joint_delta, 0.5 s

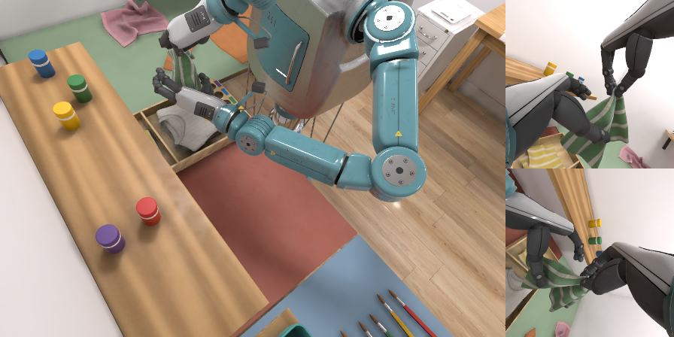R joints 119 -11 -94 87 76 -116 77, 426 21 417, 0 -58 -82, 100 -1 1, 0, tips 15 38 124, 22 51 126, 4 52 124. L joints 63 57 -80 118 58 10 79, 436 39 359, -14 -98 -16, -94 18 -30, 84, tips 15 3 124, 21 -97 125, 4 -96 126. Torso joints 351. Base. Camera 639 549 866, -36 -38 -85, -84 53 11

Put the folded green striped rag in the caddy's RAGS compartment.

Rt504528487i496478489m501495497 L385496673565536291508500t500500500i500500500m500500500 B500500500
